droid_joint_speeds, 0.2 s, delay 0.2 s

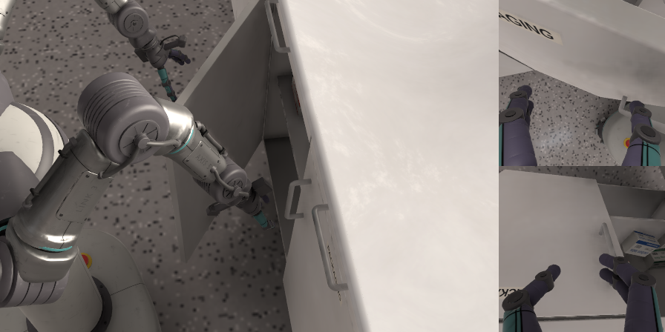R joints 139 -13 1 115 -6 3 -65, 388 -153 686, 46 -6 -88, 13 99 0, 35, tips 0 -25 96, 8 21 97, -8 21 97. L joints 135 28 6 114 -13 -1 48, 372 199 664, 40 -28 -88, -57 -82 0, 83, tips 0 50 96, 8 -49 97, -8 -49 97. Torso joints 86. Camera 119 -575 1601, 26 47 -84, 90 -44 3

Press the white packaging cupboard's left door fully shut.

[-0.21, -0.26, 0.10, 0.02, 1.18, 0.60, -0.73, 0.59, 0.000, 0.000, 0.000, 0.000, 0.000, 0.000, 0.000, 0.000, 0.000, -0.46, -0.16, 0.50, -0.34, 0.05, 0.36, 0.07, 0.00, 0.000, 0.000, 0.000, 0.000, 0.000, 0.000, 0.000, 0.000, 0.000, 0.001]
